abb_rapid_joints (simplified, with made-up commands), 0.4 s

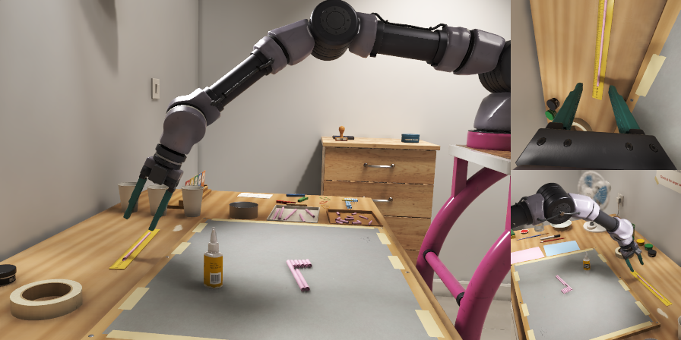R joints -5 76 17 55 -41 33 -71, 1054 86 71, 41 6 -91, -91 -6 -41, 50. Camera 684 1046 328, 12 -98 -14, -99 -12 2
MoveAbsJ [-5.3,75.5,16.8,55.2,-41.3,33.2,-70.8], v10, fine, tool0;
g_MoveTo 50.0;

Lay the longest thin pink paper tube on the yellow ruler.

MoveAbsJ [-4.6,68.4,16.8,62.3,-40.9,33.5,-69.9], v150, fine, tool0;
g_MoveTo 80.0;
